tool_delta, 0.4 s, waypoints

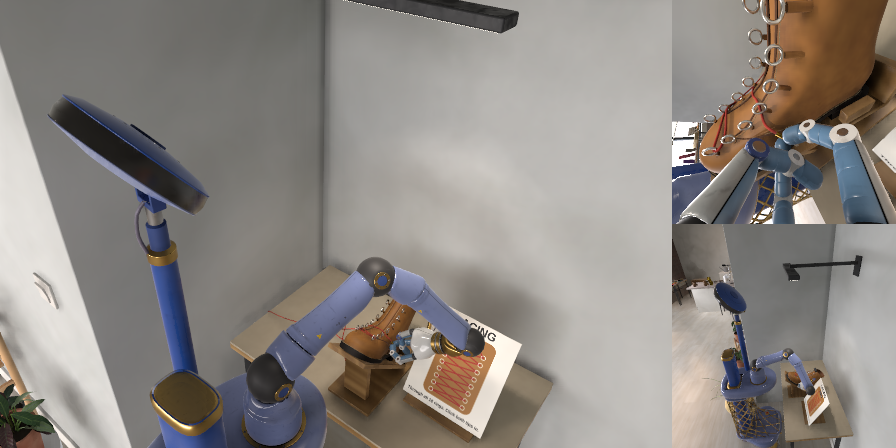R 189 1191 1098, -72 53 44, 41 85 -34, 14, tips 0 28 100, 7 3 132, -8 3 134. Base. Camera 2174, 1 57 82, 100 -2 0

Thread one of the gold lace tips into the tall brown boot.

R500500503500500500496t500500500i497499498m503500499
